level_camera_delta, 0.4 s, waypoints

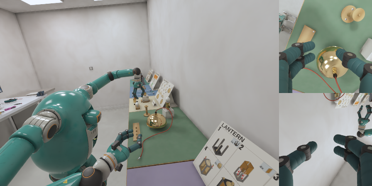R -54 345 473, 54 0 84, -84 -1 54, 28, tips 0 -23 146, 12 22 147, -12 22 147. L -38 386 1107, 1 100 0, 86 -1 52, 36, tips 0 27 145, 12 -26 146, -12 -26 147. Base. Camera 643, -3 30 95, 100 10 0

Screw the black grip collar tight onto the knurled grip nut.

R500500500500500500501t500500500i500500500m500500500 L493494503500500501500t500500500i500500500m500500499
